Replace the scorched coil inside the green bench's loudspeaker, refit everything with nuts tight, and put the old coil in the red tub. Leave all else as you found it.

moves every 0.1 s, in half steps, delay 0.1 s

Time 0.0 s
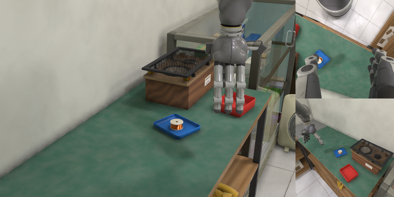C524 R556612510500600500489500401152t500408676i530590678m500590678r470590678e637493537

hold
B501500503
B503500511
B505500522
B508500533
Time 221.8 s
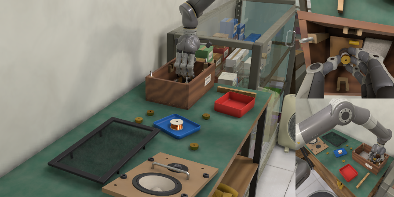C524 R545651659498600495457495410023t500479675i530517676m500525678r470514676e599526600

R499498498t500504499m500495499
R499496498500504500500t500501500m500499500
R499492498500516500500t500499500i500502500m500502500r500502500
R499488498500534500500t500497500i500503500m500503500r500503500
R502490499500566500500t500497499i500505500m500504499r500505500
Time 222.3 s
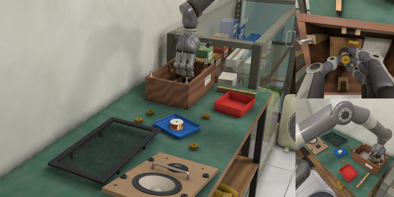C524 R545650659497600495452495413025t500477676i530517676m500526679r470514676e599525600

R504496498500594500500t500495500i500506501m500504500r500509501
R503502496499606498500t500494499i500506501m500501499r500509501
R501500497499610498500t500496500i500505501m500499500r500508501
R501500497500610500500i500504501r500505501e465492464
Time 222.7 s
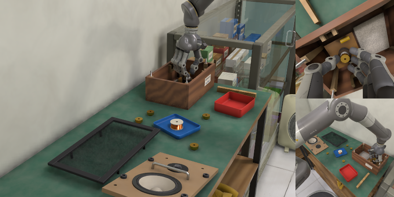C524 R545649659495600497409495459034t500472676i530523677m500529678r470522677e595522596

R501498497502608499500
R499500498502608499500m500499500
R499500498500608500500
R501502497500610500500
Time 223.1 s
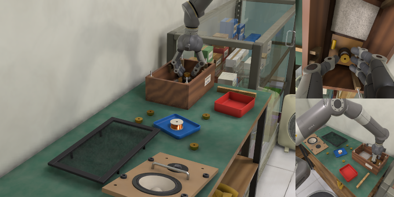C524 R545649658495600502408495540034t500471676i530527678m500528678r470527678e587521588

R499500498500610500500
R496500497500608500500i500501500
R497500499500608500500
R497500499500608500500
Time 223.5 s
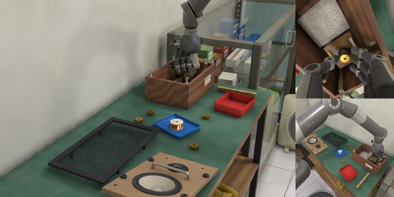C524 R545649658498600505468495595034t500471676i530527678m500528678r470527678e579524580

R498500501502608499500
R498500501502610499500
R498500501500610500500
R499500503500608500500e472544481
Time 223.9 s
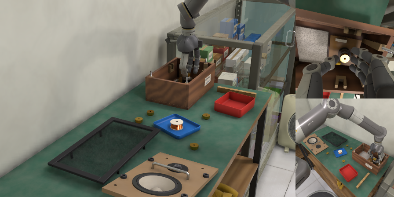C524 R544649658502600505549495587034t500471676i530528678m500528678r470527678e572531574

R499500503500608500500
R498502501500608500500
R499500503500608500500
R499500503500610500500
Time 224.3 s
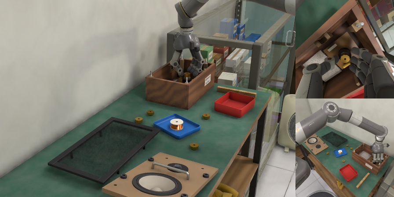C524 R544649658505600501597495523034t500471676i530528678m500528678r470527678e567540571

R501500502500610500500
R503502501500608500500
R501500502500602500500
R501504502500578500500
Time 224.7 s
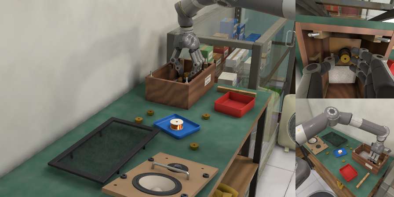C524 R544649659504600497582495443034t500471676i530528678m500528678r470527678e565547570

R500506500500548500500e495520496
R500504500500522500500
hold
hold
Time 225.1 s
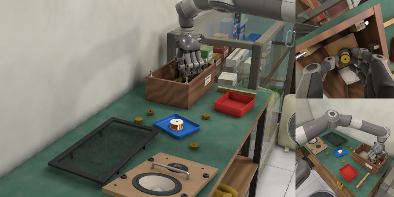C524 R544650659503600496552495415034t500471676i530528678m500528678r470527678e564551570

Rt500504500i500496500m500496500r500497500
Rt500507500i500494500m500494500r500494500
Rt500503500i500499500m500498500r500499500
Rt500505498i500499499m500497498r500499499
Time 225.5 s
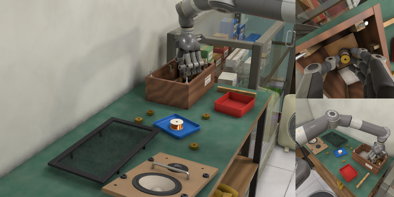C524 R544650659503600496552495415028t500474676i530524678m500526679r470524678e564551570

Rt500505497i500499499m500496498r500499499
Rt500502499i500500499m500498499r500500499
R500498500500492500500t500503499i500498500m500495499r500498500
R502498499500454500500
R499498498500414500500
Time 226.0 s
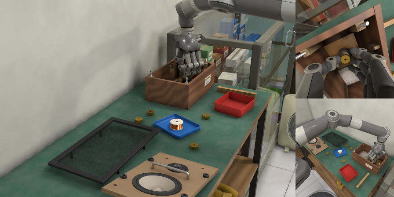C524 R544650659503600496554495416027t500476675i530524677m500526678r470523677e564551570

R499498498500394500500t500504499
R499498498500390500500t500505499i500498500m500494499r500498500
R501498497500390500500t500506499e507468501
R502498499500392500500t500507498m500493498r500498499
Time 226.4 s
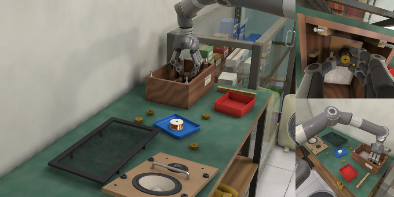C524 R544650658505600499596495474026t500476675i530522677m500526678r470522677e565545571

R502498499500392500500i500498499
R502498499500390500500t500508497i500498499m500492498r500497499
R502498499500392500500r500498500
R502498499500392500500
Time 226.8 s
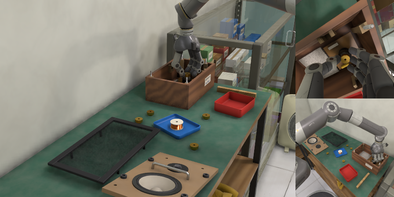C524 R544650658504600503584495554025t500477675i530520676m500525678r470519676e568537572

R503498501500390500500t500508498
R503498501500392500500
R503498501500392500500e531468524
R503498501498392501500i500499500m500492498
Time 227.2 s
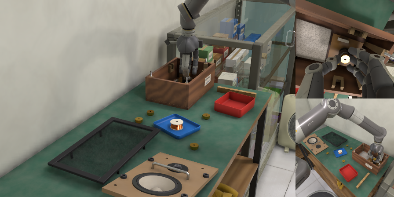C524 R544650658501600505517495598025t500477675i530519676m500525678r470518676e574528576

R502498504498392501500t500509497m500491498
R502498504500390500500
R502498504500390500500
R501498502500392500500
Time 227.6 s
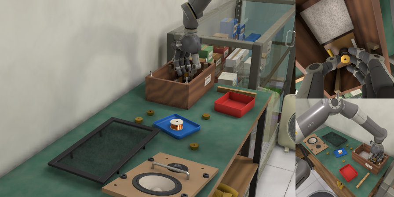C524 R545650658497600504438495578025t500477675i530518676m500525678r470518676e582522583

R499498503498392501500i500499500r500499500
R499500503498392501500e532504535
R499500503500392500500m500490497
R498500501500392500500
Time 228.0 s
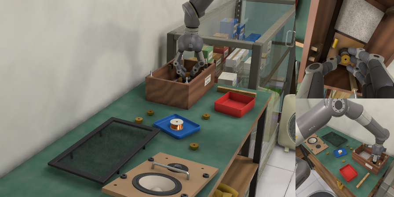C524 R545649658495600500400495507025t500477675i530518676m500525679r470517676e591521591

R498500501498392501500
R498498501498400501500
R498496501500438500500
R500492500500478500500
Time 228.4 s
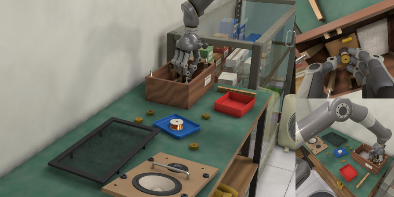C524 R545649659496600496426495433025t500478675i530517676m500526679r470517676e597523597

R502486499
R502482499
R499488498
R499494498
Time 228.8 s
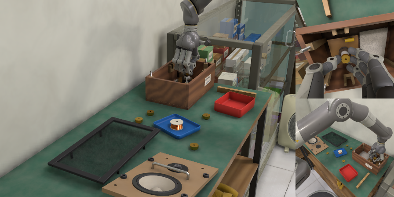C524 R545647659496600496433495426025t500478675i530517676m500526679r470517676e598522597

hold
hold
R500472500
R500444500500502500500
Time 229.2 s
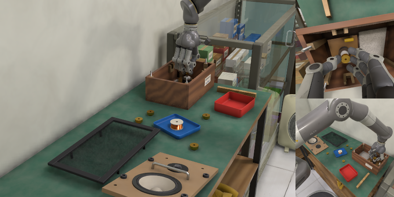C524 R545646659496600496433495426025t500478675i530517676m500526679r470517676e598521597

R501426497500506500500
R502426487499512498500
R503428460499524498500
R505436429500534500500
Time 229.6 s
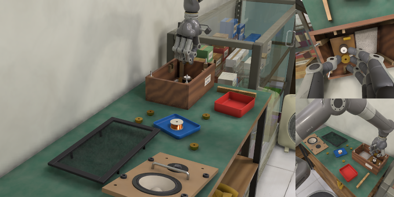C524 R545632658496600496429495430025t500478675i530517676m500526679r470517676e600513593

R506454406500538500500
R507478396499536498500
R507496391499534498500
R506504390499532498500e497454431
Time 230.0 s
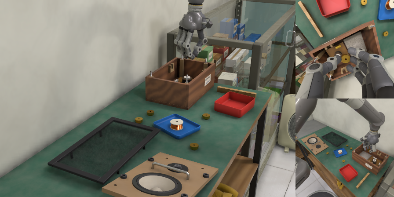C524 R546622639495600498413495451025t500478675i530517676m500526679r470517676e602497579

R507510391499528498500e494462435
R507516391499528498500
R508518393498528501500t500507498m500488496
R508518393498526501500
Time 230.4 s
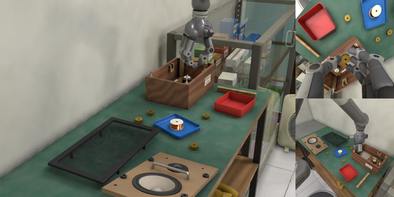C524 R548624615495600499404495472025t500478675i530517676m500526679r470517676e602487564

R507520394499526498500
R506522392499526498500
R507522391500526500500
R508520393500526500500
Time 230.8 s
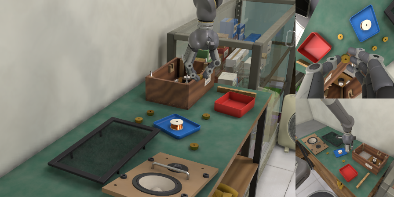C524 R549629591495600500400495493025t500478675i530517676m500525679r470517676e602483553

R508522393497528499500
R507528394497528499500
R506534397500528500500
R507540399500530500500
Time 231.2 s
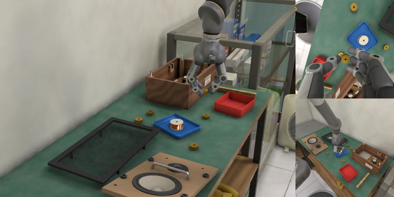C524 R551634568495600500401495514024t500478675i530517676m500525679r470517676e600481541

R507548403500532500500
R507558412500532500500
R506570426498532501500
R504578444498530501500
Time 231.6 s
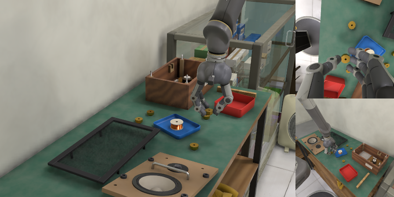C524 R553645547495600502407495537024t500478675i530517676m500525679r470517676e592485529

R502574470498522501500
R501560486498514501500
R501540497
R500524500
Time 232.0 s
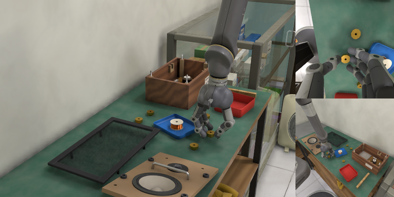C524 R553661538496600503415495553024t500478675i530517676m500525679r470517676e579496527

R500510500
R500502500500500500500
hold
hold
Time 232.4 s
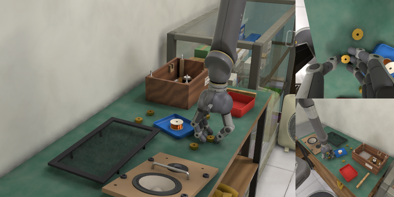C524 R553664538496600502415495553024t500478675i530517676m500525679r470517676e577499529

Rt500506498m500491497
Rt500502499m500497499
R500500500t500499500i500501500m500501500r500501500
Rt500498500i500502500m500502500r500502500
Rt500496500i500504500m500503500r500504500
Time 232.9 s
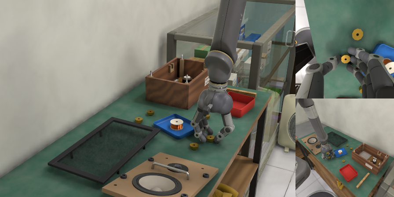C524 R553664538496600502415495553026t500477675i530517676m500527679r470517676e577499529

Rt500496500i500505500m500503500r500505500
hold
Rt500497500i500504501m500499500r500505501
Ri500503501
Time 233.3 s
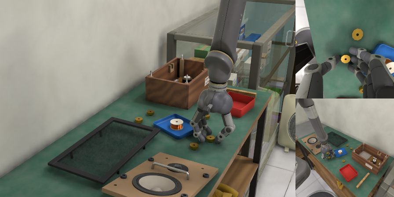C524 R553664538496600502415495553033t500473675i530522676m500530679r470521676e577499529

hold
hold
R500480500
R500460500
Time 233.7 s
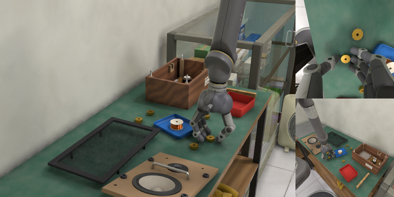C524 R553664538496600502415495553033t500471675i530524677m500528679r470525677e577499529

R501460502i500502501r500502501
R501472502
R500486500t500499501i500502501r500502501
Ri500502500m500499499
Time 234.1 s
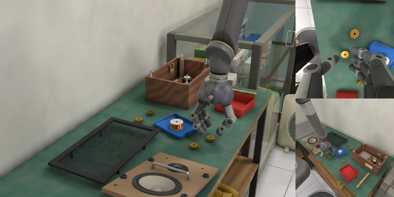C524 R553656539495600502415495553034t500471675i530526678m500528679r470526678e583493526

Rr500501500
Ri500501500
Ri500501500m500501500r500502500
Rt500491503i500515504m500510503r500514503
Rt500470506i500545504m500530506r500545504
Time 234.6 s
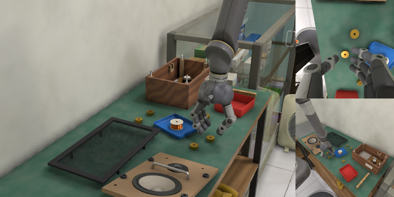C524 R553656538496600502415495553034t500470676i530527678m500527678r470527678e583493525

Rt500450503i500577491m500547503r500577491
Rt500447498i500579477m500550498r500574482
Rt500461494m500537494
Ri500525484m500520495
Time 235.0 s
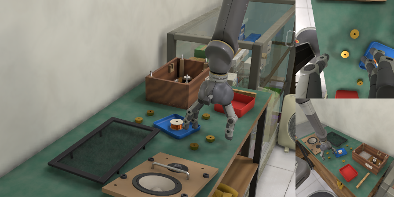C524 R553656538496600502415495553118t500430682i530597675m500571683r470596676e583493525

Rt500489496i500510492r500514489
Rt500495498i500505496r500510492
R499494503500498500500t500501499m500496500
R499466510500490500500t500511500m500488500
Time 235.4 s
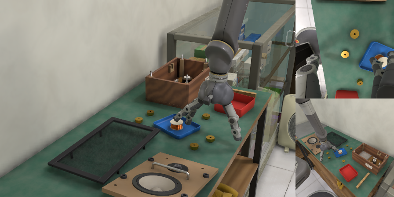C524 R553656538496600502415495553152t500408676i530623658m500590678r470621660e583493525

R498434522499478498500t500511500
R497420545498470496500t500510499m500490499r500501499
R496424568500466496500t500508499m500490499e554462523
R493438588499466494500t500507500m500489500e539474534
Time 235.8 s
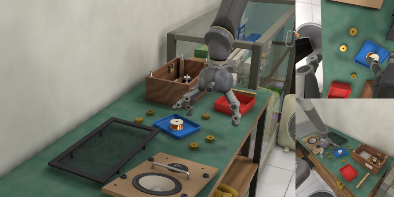C524 R553644543496600501408496540135t500419676i530625657m500577678r470624657e592485527

R492448595499466494500t500507500m500488500
R492460600500468496500t500507500m500487500
R493468604500470496500t500507499m500488500
R491474605500470496500t500508499m500488500
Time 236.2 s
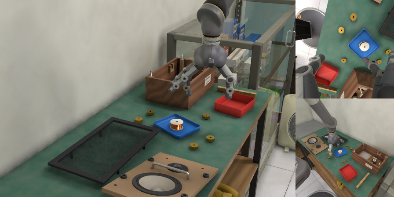C524 R551632563499600500401499515113t500427676i530625657m500563678r470625657e599481536

R491478605501472497500t500508499m500488500
R492480607501472497500t500509500m500488496
R492482607501472497500t500509500m500488491
R492484607501472497500t500510500m500487484
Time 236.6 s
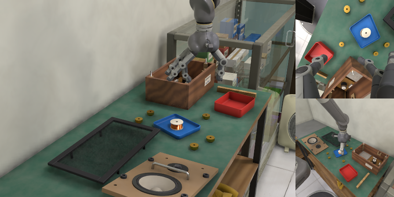C524 R550627587502600500400502492089t500436676i530625657m500549677r470625657e599483548

R492484607503474496500t500510500m500488486
R492484607503474496500t500510500m500489491
R492486607501472497500t500511494m500491496
R492490607501470497500t500512489m500496499
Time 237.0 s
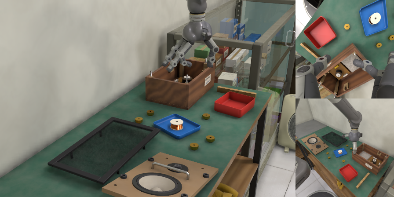C524 R548623610505600501404505472063t500447676i530625657m500533661r470625657e597488559

R493494609503470496500t500512486m500497500
R492500607504468498500t500513486e485542549
R491508605504466498500t500510491
R493524601505464497500t500508496
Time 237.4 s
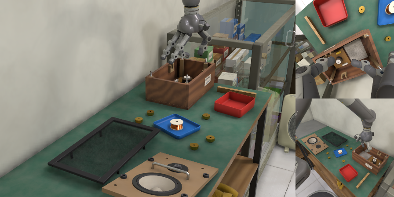C524 R546622634507600503414507450042t500462662i530625657m500527660r470625657e595497571

R494540594505462497500t500501502m500499500
R494558574504462498500i500497503m500490496r500497503
R495568550504468498500t500502500i500500499m500499500r500500501
R497560524504478500500
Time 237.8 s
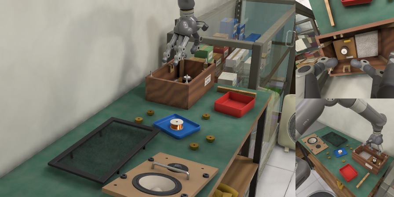C524 R545630655508599507432511428034t500468659i530624657m500525660r470625657e592510584

R498540508504486500500i500501499m500505502r500501499
R499520498503492501500t500502499i500505496
Ri500505496
R500500500i500502498r500502498
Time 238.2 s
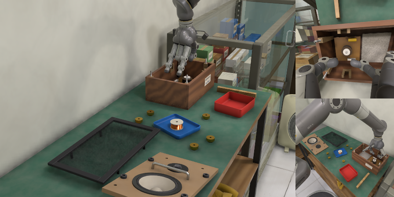C524 R544640658508599509441512420032t500470658i530622659m500526660r470623658e591516588

hold
Ri500500499
Ri500503497r500503497
hold
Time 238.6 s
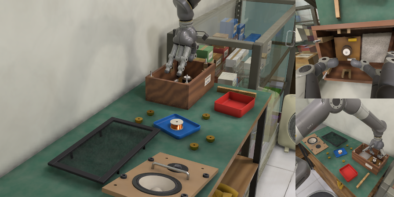C524 R544640658508599510441512420032t500471658i530622660m500526660r470623659e591516588

hold
R499524498
R499550498
R500558500
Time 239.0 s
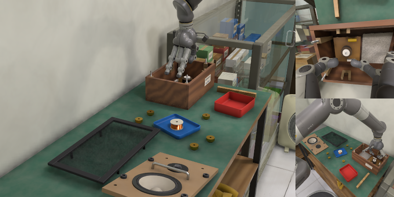C524 R544643658508599510441512420032t500471658i530622659m500526660r470622659e590517588

R500550500501502502500
R500538500
R500528500
R500522500
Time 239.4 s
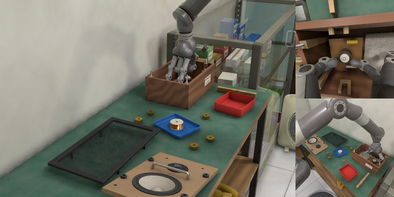C524 R544653658507599510441512421032t500471658i530622659m500526660r470622659e588524590

R502518499
R500508500
R500502500
hold
hold
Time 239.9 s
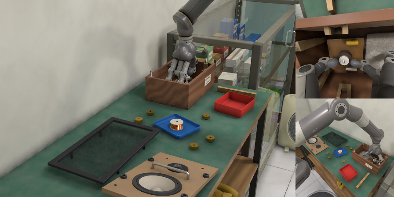C524 R544656658507599510441512421032t500471658i530622659m500526660r470622659e588526591

Rt500504500i500502498m500496500r500502498
Rt500510500m500495500
Rt500510500
Rt500503500m500495500r500503497
Rt500497499m500495500
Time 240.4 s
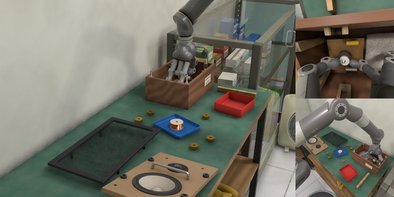C524 R544656658507599510441512421023t500476658i530622660m500522660r470621660e588526591

Rt500498499m500499500
Rt500502498i500501499m500497498r500501499
Rt500504498i500497503m500495497r500497502
R500498500t500505498i500493506r500493505
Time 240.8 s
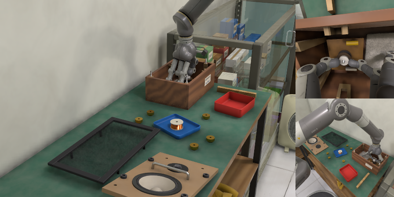C524 R544656658507599510441512421021t500475658i530621660m500520660r470621661e588526591

R500492500t500506498i500492506m500494498r500493506
R500484500i500492506r500496503
R500480500i500494504m500493498r500498501
R500478500i500493504m500492497r500498501
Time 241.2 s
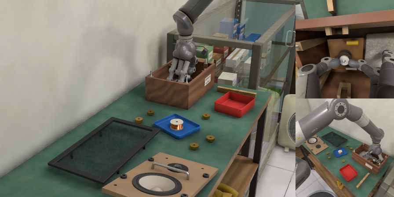C524 R544655658507599510441512420020t500476658i530613667m500520659r470611668e588525591

R500478500i500495503r500497502
R500474500i500494504r500495503
R500458500i500493504r500495503
R500444500i500495503
